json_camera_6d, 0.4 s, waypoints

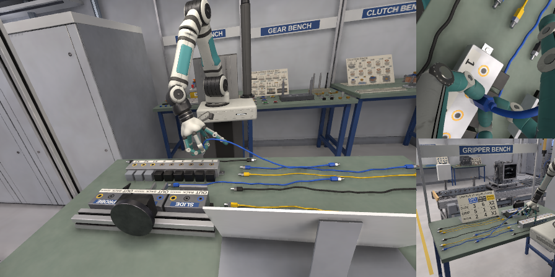R -15 55 788, 45 88 15, -48 38 -79, 12, tips 0 -16 132, 95 -31 143, 7 12 132, -9 11 131, -89 -29 145. Base. Camera 473, -11 -91 -41
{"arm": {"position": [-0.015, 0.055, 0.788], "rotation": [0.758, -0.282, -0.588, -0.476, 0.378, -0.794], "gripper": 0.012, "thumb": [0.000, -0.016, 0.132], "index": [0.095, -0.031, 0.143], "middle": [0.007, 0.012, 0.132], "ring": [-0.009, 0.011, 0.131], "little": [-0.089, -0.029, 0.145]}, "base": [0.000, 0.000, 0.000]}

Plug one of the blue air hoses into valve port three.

{"arm": {"position": [-0.069, 0.077, 0.794], "rotation": [0.611, -0.316, -0.726, -0.620, 0.380, -0.687], "gripper": 0.001, "thumb": [0.000, -0.007, 0.124], "index": [0.094, -0.031, 0.143], "middle": [0.007, 0.008, 0.130], "ring": [-0.008, 0.002, 0.127], "little": [-0.089, -0.029, 0.145]}, "base": [0.000, -0.001, 0.000]}
